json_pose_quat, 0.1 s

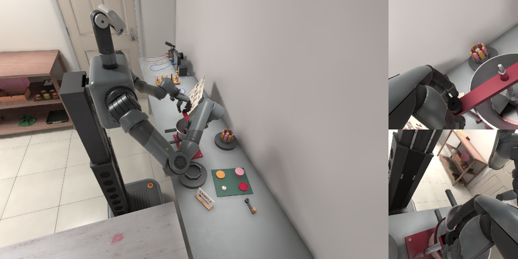R 419 -117 242, 2 0 -100, -61 80 -1, 30, tips 17 22 124, 25 66 124, 6 71 125, -15 72 121. L 424 94 243, 1 -1 -100, -100 -4 -1, 34, tips 17 -22 123, 26 -72 125, 6 -72 125, -15 -72 121. Base. Camera 86 -861 1023, 30 67 -68, 94 -34 8
{"right": {"position": [0.419, -0.117, 0.242], "rotation": [0.008, -0.320, 0.947, -0.001], "gripper": 0.030, "thumb": [0.017, 0.022, 0.124], "index": [0.025, 0.066, 0.124], "middle": [0.006, 0.071, 0.125], "ring": [-0.015, 0.072, 0.121]}, "left": {"position": [0.424, 0.094, 0.243], "rotation": [0.001, 0.722, -0.692, 0.006], "gripper": 0.034, "thumb": [0.017, -0.022, 0.123], "index": [0.026, -0.072, 0.125], "middle": [0.006, -0.072, 0.125], "ring": [-0.015, -0.072, 0.121]}, "base": [0.000, 0.000, 0.000]}

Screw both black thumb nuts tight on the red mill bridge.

{"right": {"position": [0.426, -0.117, 0.241], "rotation": [0.004, -0.517, 0.856, 0.001], "gripper": 0.027, "thumb": [0.017, 0.025, 0.124], "index": [0.025, 0.065, 0.125], "middle": [0.006, 0.068, 0.125], "ring": [-0.015, 0.068, 0.121]}, "left": {"position": [0.430, 0.093, 0.240], "rotation": [0.000, 0.852, -0.523, 0.006], "gripper": 0.030, "thumb": [0.017, -0.025, 0.123], "index": [0.026, -0.069, 0.125], "ring": [-0.015, -0.069, 0.121]}, "base": [0.000, 0.000, -0.001]}
